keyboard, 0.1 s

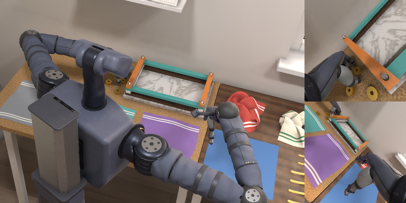R 309 1213 1144, 0 100 0, -4 0 100, 96, tips 15 -12 123, 21 106 124, 4 106 125, -13 107 122, -28 104 102. L -28 1349 1552, 0 100 0, -51 0 -86, 23, tips 15 -20 125, 15 -73 126, 6 -44 74, -10 -40 66, -22 -39 60. Base. Camera 2144, 5 69 72, 100 -8 0

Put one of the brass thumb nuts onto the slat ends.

L> x5 thumb 0 -6 0 index 0 5 0
